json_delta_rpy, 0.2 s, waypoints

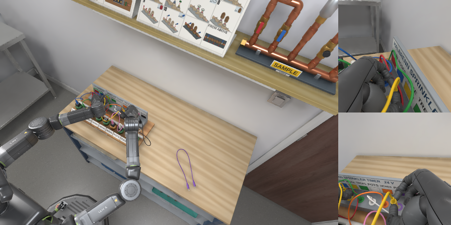R 699 -61 1033, 3 70 -72, 100 -4 0, 2, tips 17 34 107, 18 56 109, 6 45 63, -10 43 56, -22 42 51. L 757 149 945, 68 0 -73, -2 -100 -2, 1, tips 17 -34 106, 18 -56 109, 6 -45 63, -10 -43 56, -22 -42 51. Base. Camera 205 -531 2035, 53 20 -83, 49 -87 10

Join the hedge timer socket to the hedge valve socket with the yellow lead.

{"right": {"position": {"x": -0.8, "y": -0.9, "z": 0.5}, "grip": 0.00, "thumb": {"thumb_x": 1.7, "thumb_y": 12.9, "thumb_z": -6.5}, "index": {"index_x": 3.1, "index_y": -12.7, "index_z": -7.8}, "middle": {"middle_x": 0.0, "middle_y": 0.1, "middle_z": 0.0}, "ring": {"ring_x": -0.2, "ring_y": 0.3, "ring_z": -0.1}, "little": {"little_x": 0.4, "little_y": 0.0, "little_z": -0.1}}, "left": {"position": {"x": -1.7, "y": -1.0, "z": -6.0}, "rotation": {"roll": 0.6, "pitch": -0.3, "yaw": -0.8}, "grip": 0.01, "thumb": {"thumb_x": 0.4, "thumb_y": -6.0, "thumb_z": -3.0}, "index": {"index_x": 2.0, "index_y": 7.1, "index_z": -4.1}, "middle": {"middle_x": 0.0, "middle_y": 0.0, "middle_z": -0.1}, "ring": {"ring_x": -0.2, "ring_y": -0.3, "ring_z": -0.1}, "little": {"little_x": 0.7, "little_y": 1.0, "little_z": 0.6}}, "base": {"forward": 0.1, "left": 0.0, "turn_left": 0.0}}
